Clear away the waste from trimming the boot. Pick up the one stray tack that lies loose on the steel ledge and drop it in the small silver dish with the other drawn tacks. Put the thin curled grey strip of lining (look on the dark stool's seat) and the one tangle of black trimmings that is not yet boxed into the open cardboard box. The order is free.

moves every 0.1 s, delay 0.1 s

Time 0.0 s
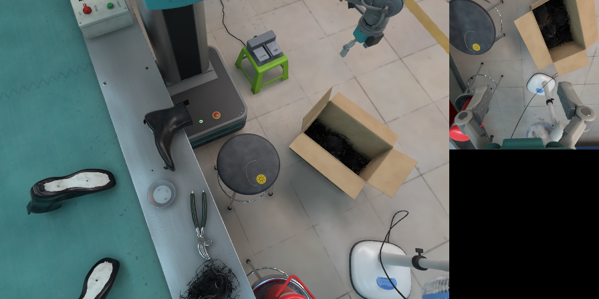C572 R601677389500600500592500540070e578628400

hold
R493500496501502500500
R483500490503506500500
R471499482505510500500
R461499476506513500460
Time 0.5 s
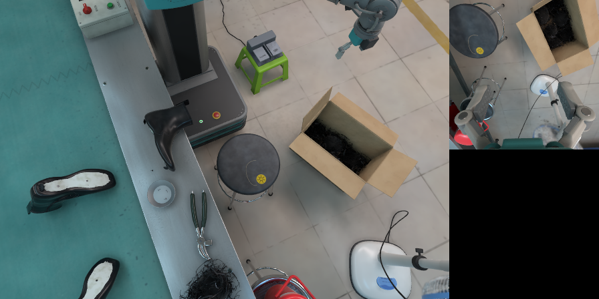C572 R596677386500600503594499534070e575628398

R455499473506515500460
R454499472506516499460
R454499473506516499460
R454498474507516499467
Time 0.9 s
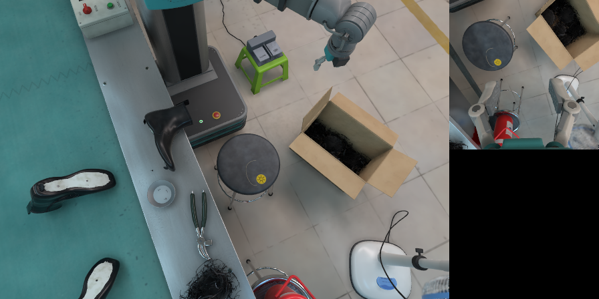C572 R578676376503599511599496515054e557628385

R455498474507517499500
R456498474506517499500
R456497475506517499500
R456497476507517498500
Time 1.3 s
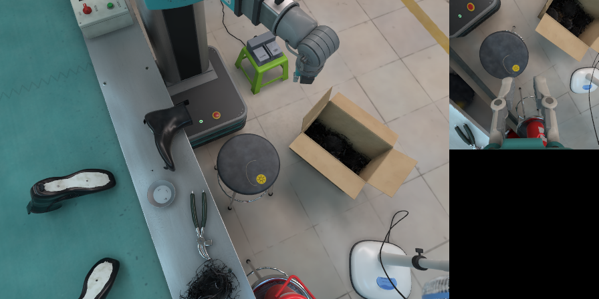C572 R556675363510597521599493485021e537628372

R458497476507517498500
R458497476506517498500
R458496476506517497500
R457495476506517497500
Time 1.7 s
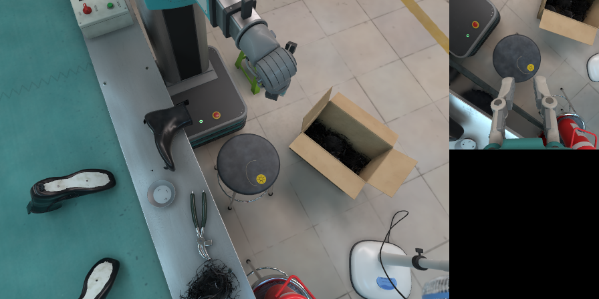C572 R537674352521594527591492459021e517628361

R457495475506517497500
R457495475506517497500
R456495475506517496500
R455495475506517496500
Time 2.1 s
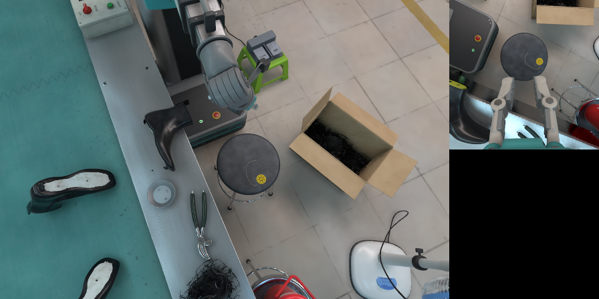C572 R520672342532590529578492438021e496628351

R454495475506516496500
R455494474505515495500
R455494474505515495500
R454494475504515496500
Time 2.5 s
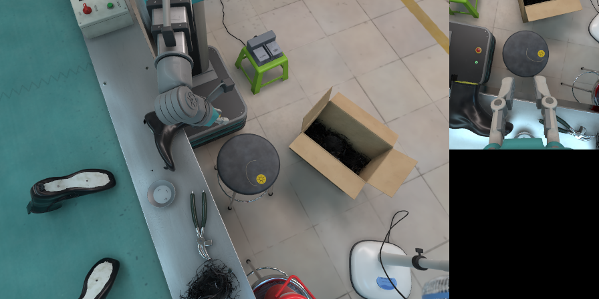C572 R497669329548584527557494418021e474628342

R454494475504514496500
R453493476504514495500
R453493476504513495500
R453494476503512496500
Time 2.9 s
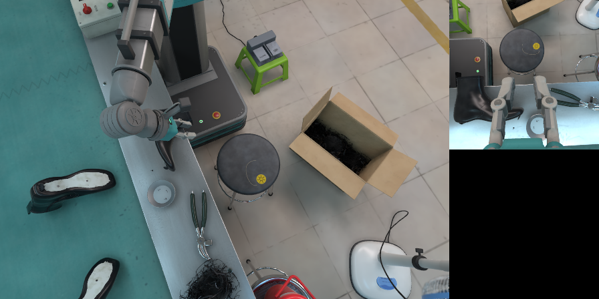C572 R476666319559578520537496407021e452628334

R453494477503512496500
R453494478502512495500
R452494479502511496500
R452494479502510496500
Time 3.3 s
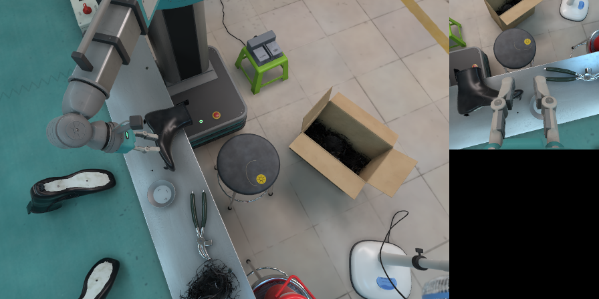C572 R457664310567573513521498402021e430628327

R455494481502509496500
R461495485501508497500
R470496489501506498500
R478497492501504498500
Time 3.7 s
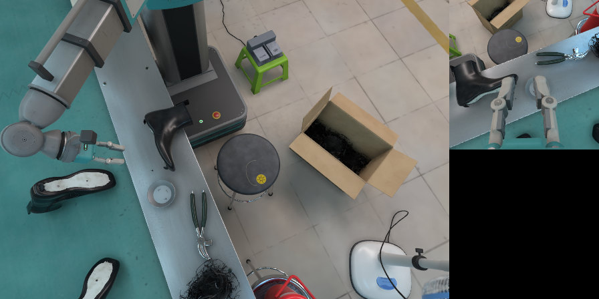C572 R436661301573568504506500400021e410628322

R487499495500503499500
hold
R500500500500500500500
hold
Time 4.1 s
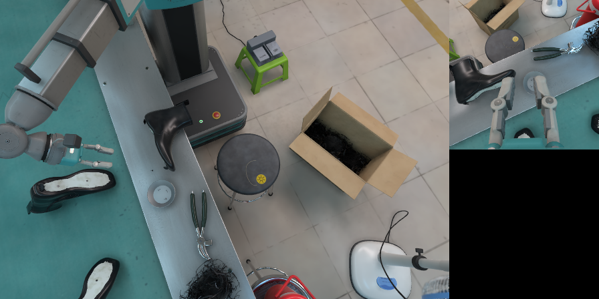C572 R431660299574567502502500400021e404628321

hold
R500501500
R500504500e500505500
R500509500e500509500
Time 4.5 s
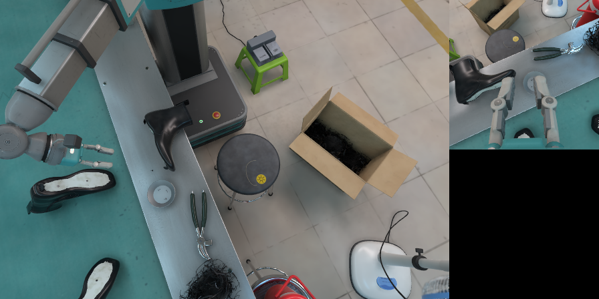C572 R431661299574567502503500400021e404628321

R500513500e500513500
R501517500e500517500
R500521500e501520500
R500524500e501521500
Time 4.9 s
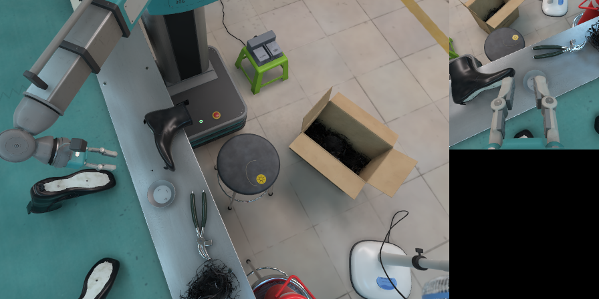C572 R431667299574567502503500400021e404633321

R500527500e502522500
R500528500e502521500
R500525500e501521500
R500525500e500521500
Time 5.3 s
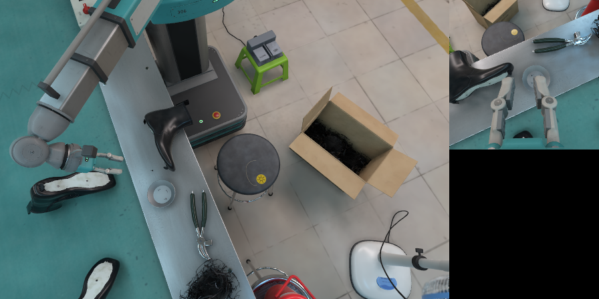C572 R431678299573568502503500400021e405643321

R500525501e500521500
R500526501e501521500
R500526500e500521500
R500526499e500521499
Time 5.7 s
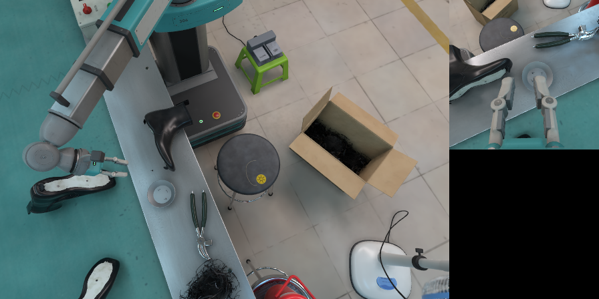C572 R431688299573568502503500400021e405653321

R500525500e500521500
R500525500e500521500
R500526500e500521500
R500526500e500521500
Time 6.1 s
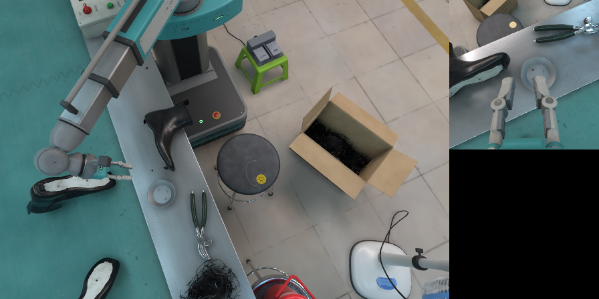C572 R431698299573568502503500400021e405663321

R500525500e500521500
R500525500e500521500
R500524500e499521500
R500525500e500521500
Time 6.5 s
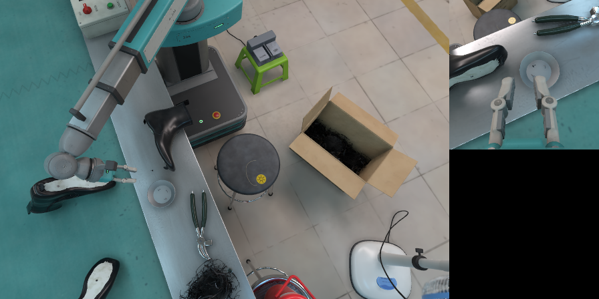C572 R431708299573568502503500400021e405673321

R499525500e500521500
R500525500e500521500
R500525500e500521500
R500525500e500521500
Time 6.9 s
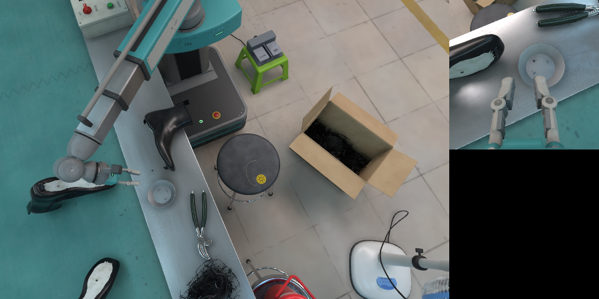C572 R431718299573568502503500400021e405683321

R500525500e500521500
R500524501e500521500
R500520500e499521500
R500515500e498518500
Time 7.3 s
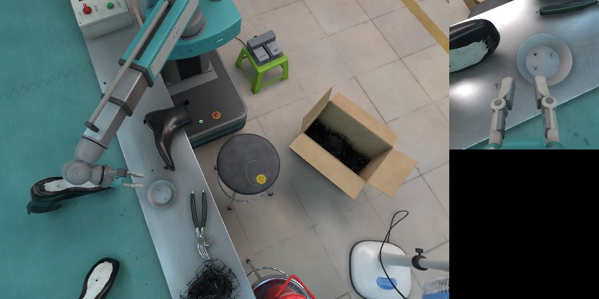C572 R431727299573568502503500400021e405693321

R500510500e499511500
R500504500e500505500
R500501500
hold
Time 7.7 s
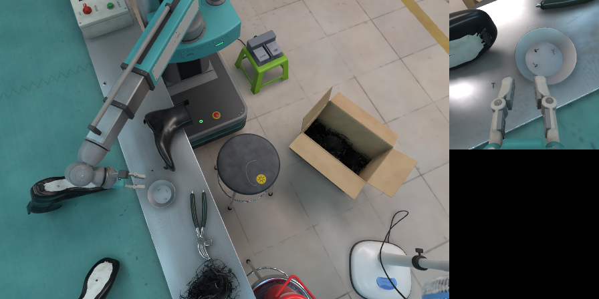C572 R431732299574567502503500400021e404699321

hold
hold
R502500509
R505500519
R506500525500499500500
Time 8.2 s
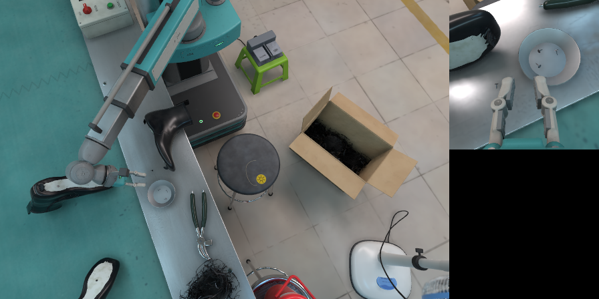C572 R431732300574567502503500400021e404699322

R506500525
R505500521
R504499516
R502500508
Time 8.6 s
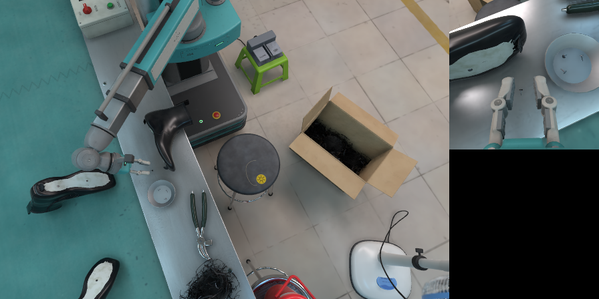C572 R434732311574567503503500400021e407699332

hold
hold
hold
R500505500e499506500
R500513500e499514500
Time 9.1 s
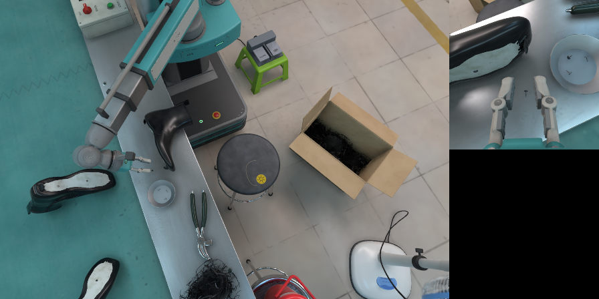C572 R434732313574567503504500400021e408699334

R500520500e500519500
R500522500e500521500
R500519500e499520500
R500512500e499512500
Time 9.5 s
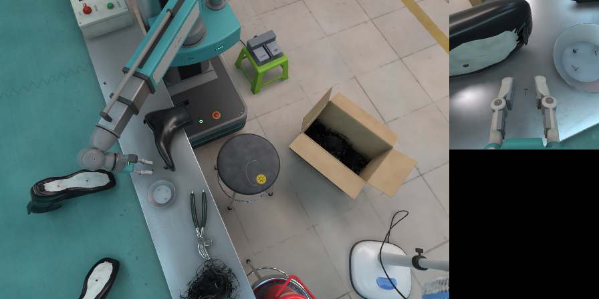C572 R434738313574567503504500400021e408706334

hold
hold
hold
hold
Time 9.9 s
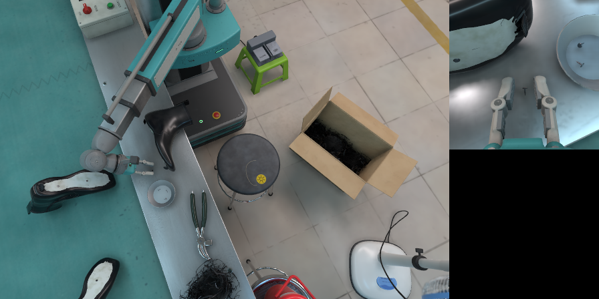C572 R434742313574567503504500400021e408710334

R500502500500501502500
R500505500500502504500
R500507501499502505500
R501507500499501506500
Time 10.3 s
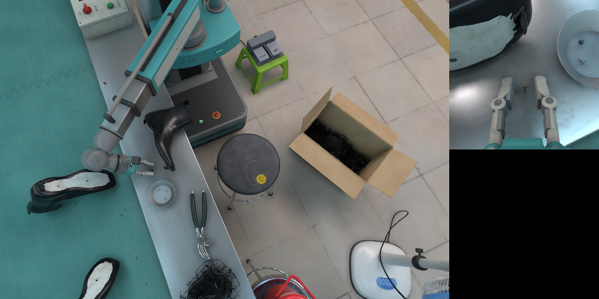C572 R434744313572570501502500400021e409709335

R501506500500500505500
R501504500500500504500
R500503500500500503500
R500502500500500502500
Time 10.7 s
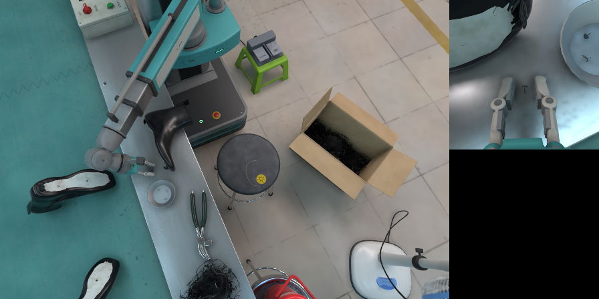C572 R435746313567575501501500400021e411710336

hold
hold
R500501500500500500490
R500501500500500499490
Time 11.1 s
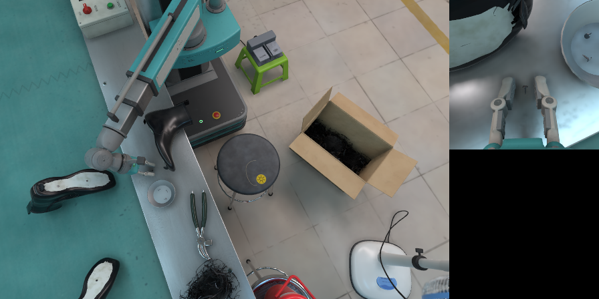C572 R435746313566575501501500400021e412709336

R500500500500500500490
R500500499500500501483
hold
hold
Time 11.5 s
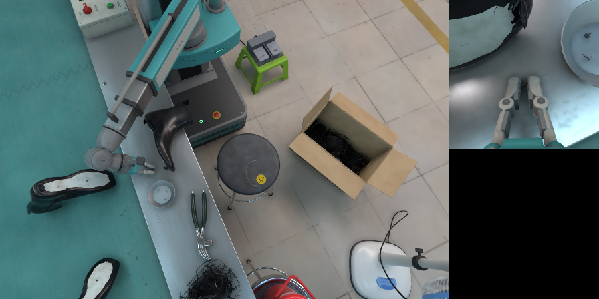C572 R435746313566575501501500400006e411709336

hold
hold
R501498500
R500494500e500495501
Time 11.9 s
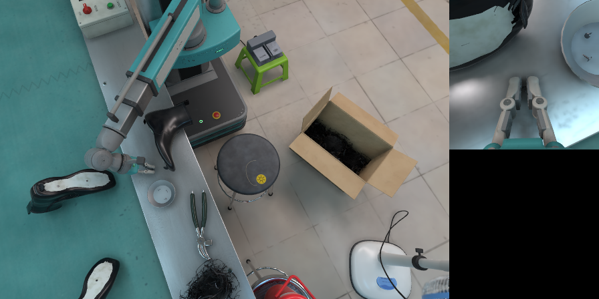C572 R435746313566575501501500400006e411709336

R500490501e499491501
R500492500e499493501
hold
hold
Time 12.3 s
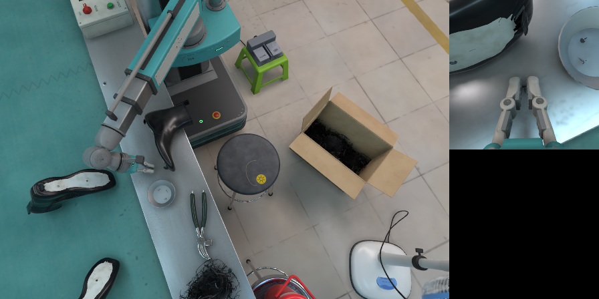C572 R435743313566575501501500400005e412706336

hold
hold
R500495499499500496500
R500490498497501492500
R502488493495505490500
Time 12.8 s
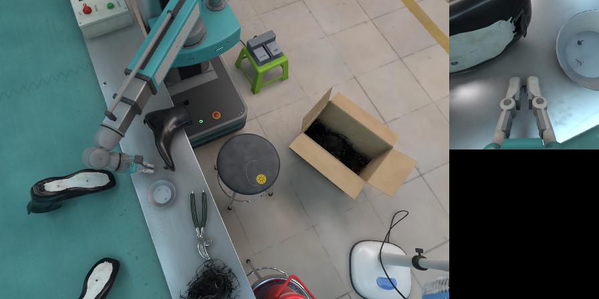C572 R435742313568573500501499400005e411706336

R505487488494508490500
R507488484492511492500
R508491482492513495500
R510494481492514497500
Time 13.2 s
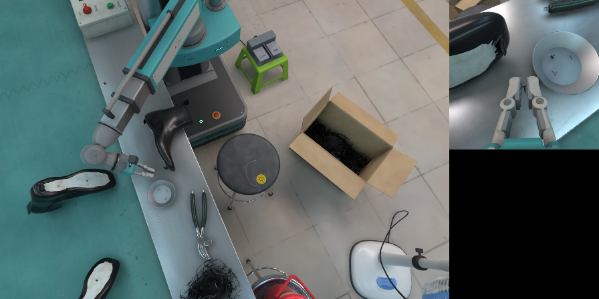C572 R437737308577563486490491401005e409706338

R510496480493515499500
R511498480493515501500
R512499480493514503500
R511502482494512505500
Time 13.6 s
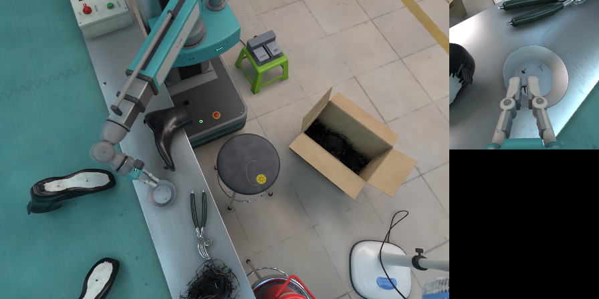C572 R441735299572559463469480407005e415706340

R509504485496510506500
R506505490498506506500
R504505494499503505500
hold
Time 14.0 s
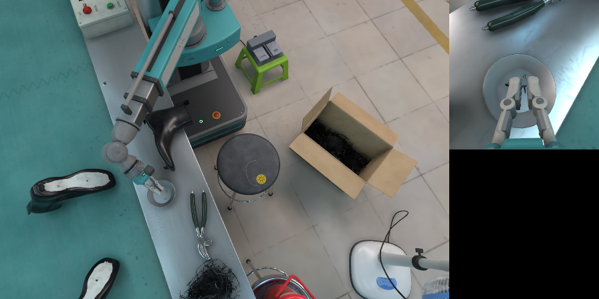C572 R445736293561562450458472414005e423706341

R500501500500500501500
R500500500
hold
R500501500
R501505500503500503500
R501509500505500506500
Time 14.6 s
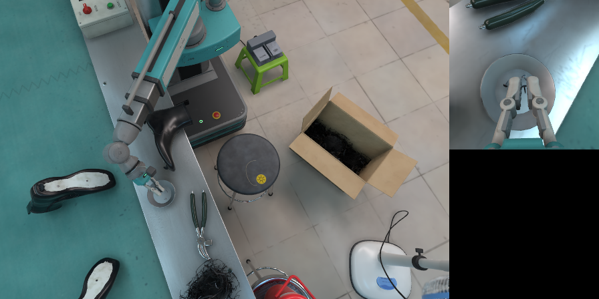C572 R446737292559563449458470414005e424707340

R501510500506500506500
R500509500505500505500
R500506500503500504500
R500504500502500503511
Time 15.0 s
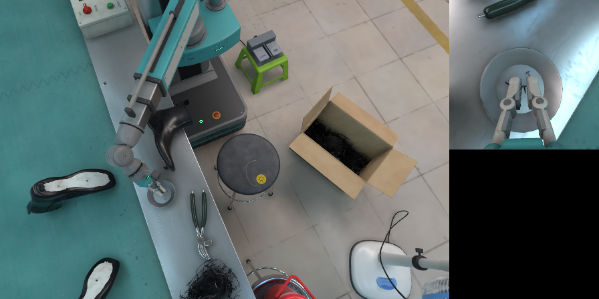C572 R446741292553571454460474412005e427706338

hold
R500501500
hold
hold
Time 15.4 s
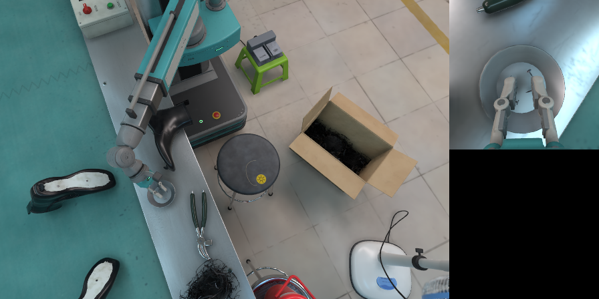C572 R446742292551574456461474412017e428706337

hold
hold
hold
R502496495497500498500
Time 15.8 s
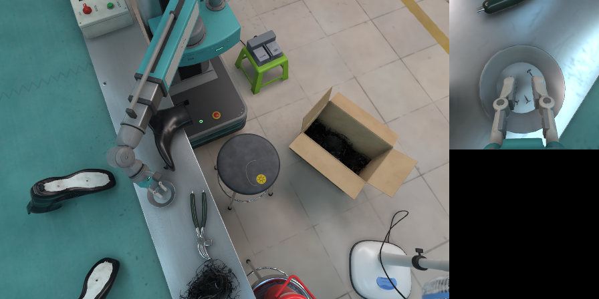C572 R446742292551574456461474412017e428706337

R505490487493500495500
R508485479488499493500
R510480473485499493500
R513479468483499495500
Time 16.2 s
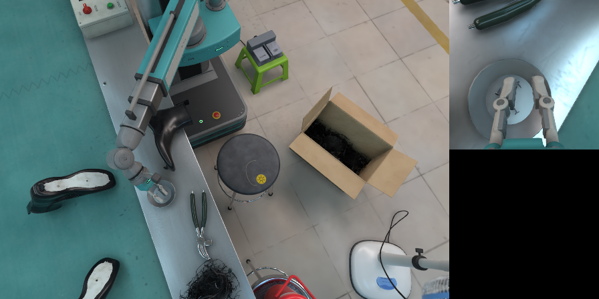C572 R447739288555568451459470414017e427707335

R516478465482499497500
R519480462482498499500
R521483460483498501540
R522487460484498505540
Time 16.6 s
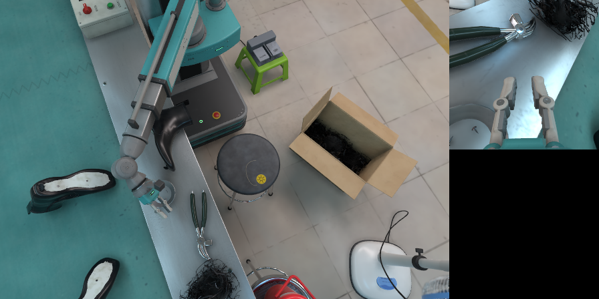C572 R454730273560549437459451423017e431706327

R524490461484498508540
R524493463486498511540
R523497466487497513538
R522500470489497514500
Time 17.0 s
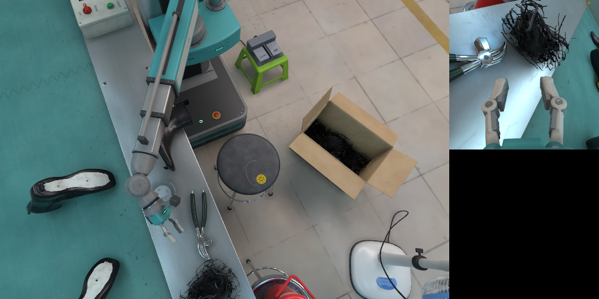C572 R464725256558539429467431436036e441706313

R521502473491497514500
R520503475492496515500
R519504477492496516500
R518505479493496516500
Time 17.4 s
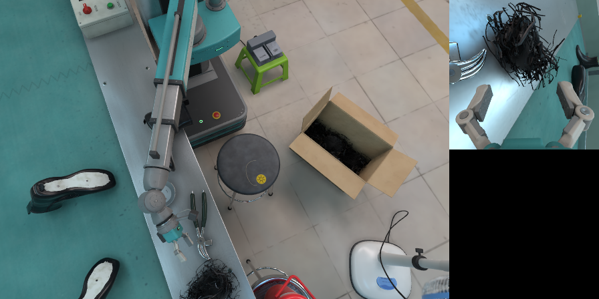C572 R475726241553540425490415448070e451706302

R517506481494496515500
R514506484496496514500
R512505488497496512500
R509503492497497509500
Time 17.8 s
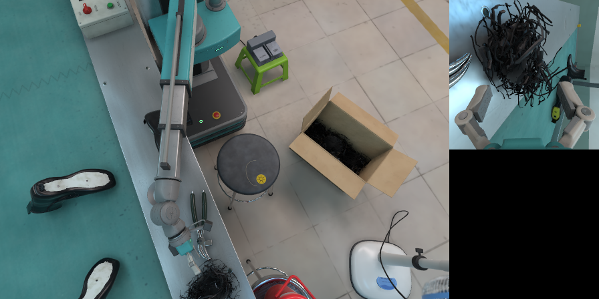C572 R483729232548545424514411456070e459706294

R506503494498498506500
hold
hold
R500500500500500500500
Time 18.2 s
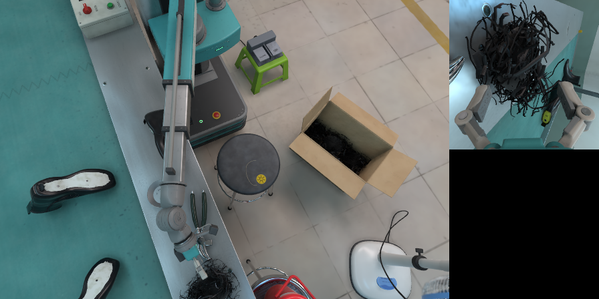C572 R485730230545548425524412459070e463706291

hold
R501501500
R502504498502500501500
R503508495504500503500
R505511490507500505500
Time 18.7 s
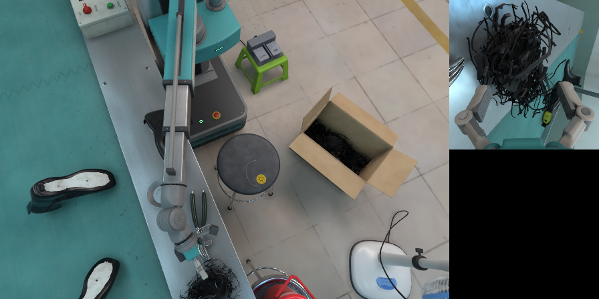C572 R486730229545549425525413458070e463707290

R508514488509499506500
R509515485510500506500
R510515483509500505500
R510512483508500504500
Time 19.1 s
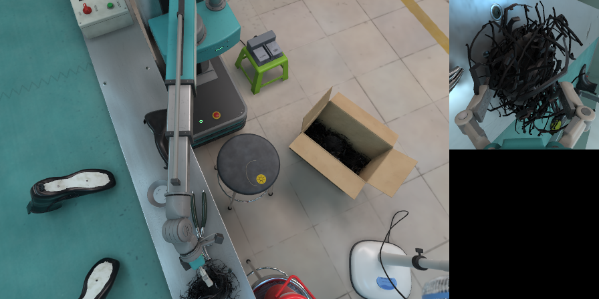C572 R489736224541561432532421448070e468706282

R510508484506500503500
R507503488503500502500
R505501491
hold
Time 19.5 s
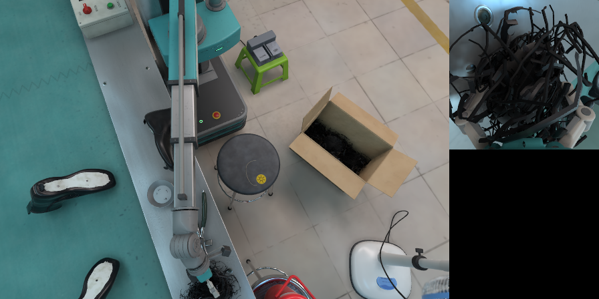C572 R493740217538569438535427441070e473707272

R501499499500500501500
R500499500500500501460
R500500500500500500460
R500500500500500500460
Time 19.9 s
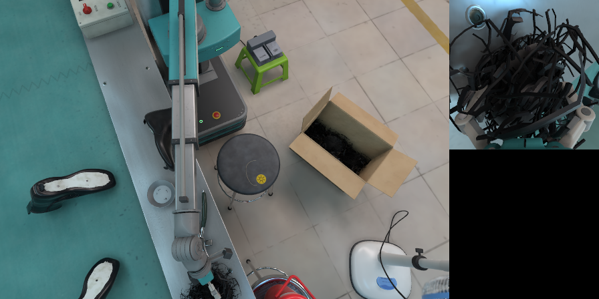C572 R494740216537569438536428441070e474706271

R500500500500500500460
R500500500500500500460
R500500500500500500490
R500500500500500500490
